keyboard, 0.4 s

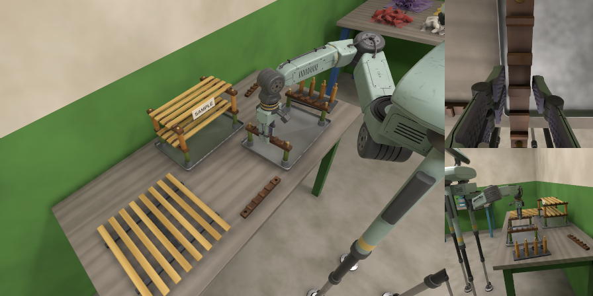R 114 682 692, 0 100 0, 68 0 73, 33. Base. Camera 1552, -7 73 68, 100 10 0

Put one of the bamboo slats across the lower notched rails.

> a18 r36 s13 x3
